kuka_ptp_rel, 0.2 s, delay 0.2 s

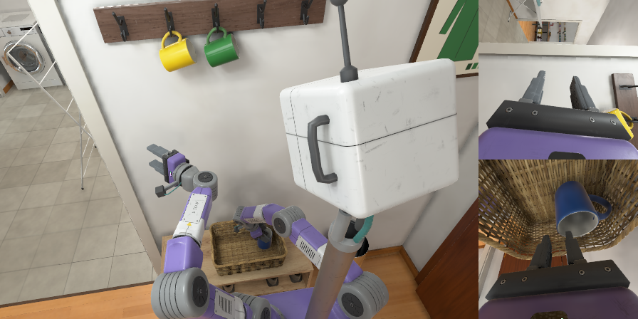R joints -26 91 -4 53 -43 69 144, 505 8 133, -1 -50 -87, 100 0 -1, 29. L joints -28 -15 -16 116 -118 60 -2, 444 398 787, 72 69 0, 11 -12 99, 50. Torso joints 240. Camera -296 210 1417, 73 -8 -68, -15 -99 -4

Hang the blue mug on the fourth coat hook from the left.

R: PTP_REL {A1 0.74, A2 3.26, A3 -0.41, A4 -3.56, A5 0.09, A6 -0.20, A7 -0.61}
L: PTP_REL {A1 -0.01, A2 -0.06, A3 0.02, A4 0.04, A5 0.00, A6 0.02, A7 -0.02}
